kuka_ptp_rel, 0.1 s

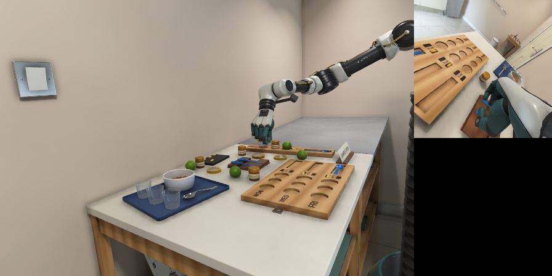R joints 7 62 78 76 -56 -25, 438 -586 89, 0 0 -100, 99 17 0, 7, tips 17 31 106, 18 63 107, 7 43 74, -10 40 66, -22 39 59. Torso joints 392. Base. Camera 1339 -146 316, -76 -62 -18, -62 78 -7

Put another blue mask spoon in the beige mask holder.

PTP_REL {A1 -0.30, A2 0.25, A3 0.13, A4 0.30, A5 0.25, A6 0.03}
GRIP(7.6)
SET_base({forward 17.5, left 1.7, turn_left -1.41})
